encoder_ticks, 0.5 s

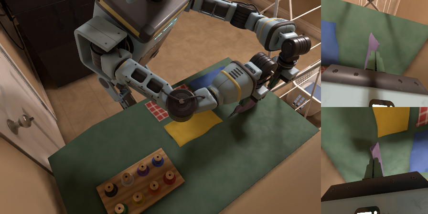R joints 105 8 -70 74 73 -103 -5, 557 -20 943, 1 0 -100, -92 40 -1, 2. L joints 107 17 -70 62 74 -100 -73, 631 142 944, 1 -1 -100, 91 -42 1, 2. Torso joints 410. Base. Camera 546 -649 1645, -31 49 -81, 84 54 0
3239,2144,1250,2891,2882,872,1989,2,3267,2240,1256,2748,2885,905,1217,2,410,0,0,2048

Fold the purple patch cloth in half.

3238,2145,1250,2891,2882,871,1989,0,3267,2240,1256,2748,2886,904,1218,1,410,-3,1,2048
